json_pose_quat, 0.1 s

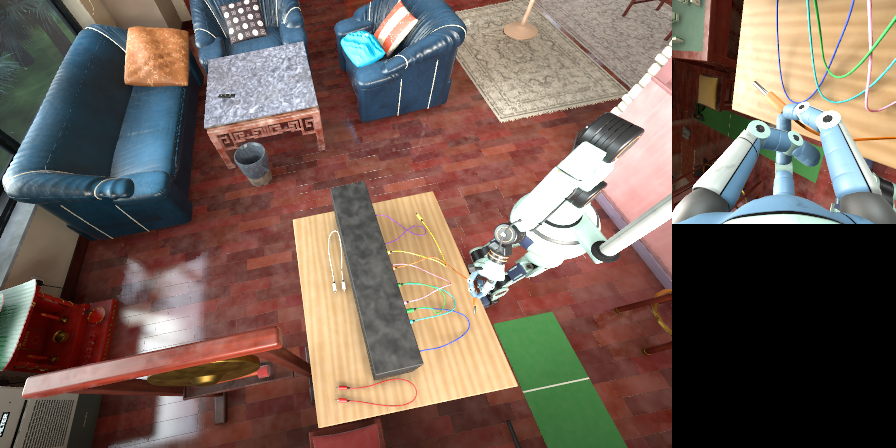R 464 247 167, 42 47 -78, -33 -72 -61, 13, tips 0 28 100, 7 3 145, -6 3 145. Base. Camera 932 465 1254, -4 -51 -86, -97 24 -9
{"arm": {"position": [0.464, 0.247, 0.167], "rotation": [0.296, -0.914, 0.231, -0.157], "gripper": 0.013, "thumb": [0.000, 0.028, 0.100], "index": [0.007, 0.003, 0.145], "middle": [-0.006, 0.003, 0.145]}, "base": [0.000, 0.000, 0.000]}

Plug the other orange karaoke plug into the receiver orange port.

{"arm": {"position": [0.489, 0.227, 0.205], "rotation": [0.282, -0.876, 0.332, -0.206], "gripper": 0.018, "index": [-0.010, 0.002, 0.136], "middle": [0.011, 0.002, 0.136]}}
